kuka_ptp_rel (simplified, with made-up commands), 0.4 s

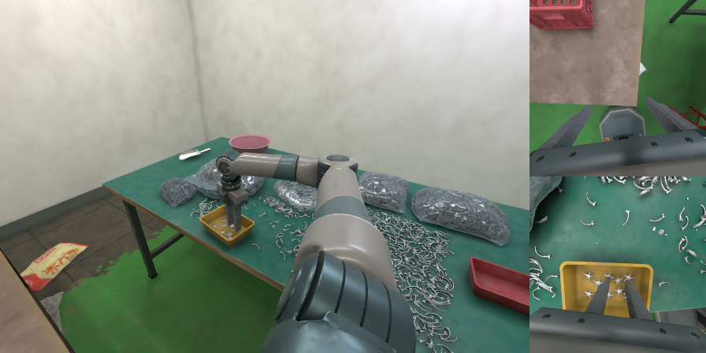R joints 19 83 -22 91 83 -86 119, 461 -674 33, 0 0 -100, -90 43 0, 34. L joints 107 10 -89 81 106 -96 72, 616 -32 281, 0 0 -100, 0 -100 0, 128. Torso joints 606. Camera 90 -87 609, 34 -81 -47, -92 -39 0

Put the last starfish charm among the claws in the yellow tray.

R: PTP_REL {A1 3.56, A2 4.70, A3 2.74, A4 5.28, A5 5.04, A6 -6.18, A7 3.44}
R: GRIP(74.3)
